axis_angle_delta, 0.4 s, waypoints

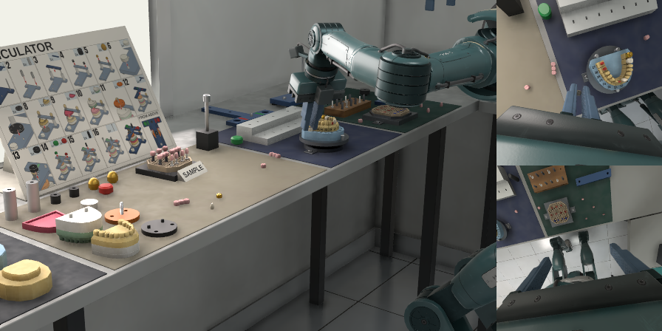R 325 -135 291, 0 0 -100, 0 -100 0, 110. L 393 339 77, 29 -18 -94, -50 -86 1, 10. Base. Camera -544 1789 553, 57 -76 -31, -80 -61 0

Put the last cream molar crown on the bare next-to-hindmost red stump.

right position: 0.0 0.0 0.0
left position: 0.9 -2.7 2.2; rotation: 0.02 0.02 1.00 18.3; gripper: 0.9
